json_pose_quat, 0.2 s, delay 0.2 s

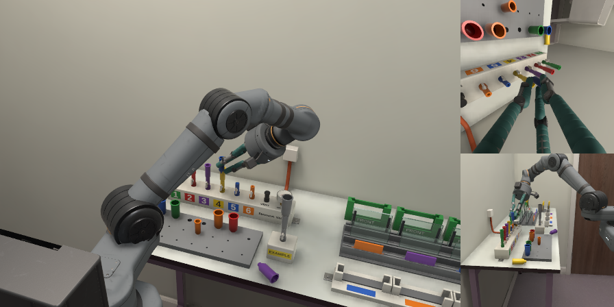R 618 -54 987, 17 72 -67, -69 57 44, 19. Base. Camera -390 -394 1641, 82 27 -50, 32 -95 2
{"arm": {"position": [0.618, -0.054, 0.987], "rotation": [0.225, -0.313, 0.858, 0.339], "gripper": 0.019}, "base": [0.000, 0.000, 0.000]}

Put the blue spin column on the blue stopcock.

{"arm": {"position": [0.641, -0.098, 0.965], "rotation": [0.251, -0.347, 0.844, 0.323], "gripper": 0.008}}
